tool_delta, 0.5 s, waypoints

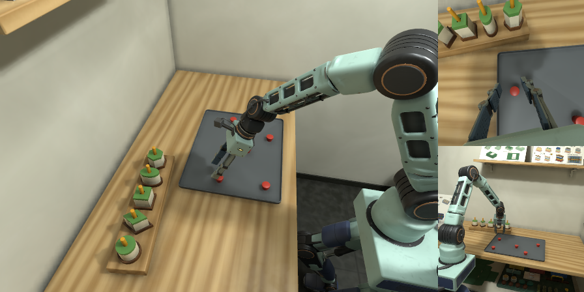R 0 699 587, -45 89 -1, -1 0 100, 52. Base. Camera 1606, 1 71 70, 100 -1 0

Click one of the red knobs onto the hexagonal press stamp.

R485504499500499500499 B500501500
